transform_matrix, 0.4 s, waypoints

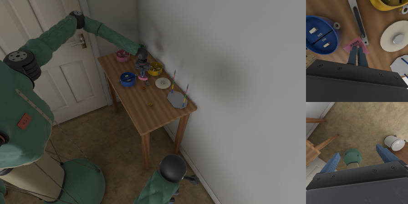R 760 -307 326, 0 0 -100, 0 -100 0, 110. L 680 606 99, 1 -1 -100, 95 -32 1, 7. Base. Camera 672 -508 1129, 5 63 -78, 100 -6 2
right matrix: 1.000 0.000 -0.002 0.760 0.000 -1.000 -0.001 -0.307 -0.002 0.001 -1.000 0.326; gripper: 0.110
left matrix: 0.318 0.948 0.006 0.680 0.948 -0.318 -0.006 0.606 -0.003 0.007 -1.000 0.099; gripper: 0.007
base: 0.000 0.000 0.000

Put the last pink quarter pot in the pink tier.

left matrix: 0.329 0.944 0.003 0.605 0.944 -0.329 -0.005 0.725 -0.004 0.005 -1.000 0.099; gripper: 0.000
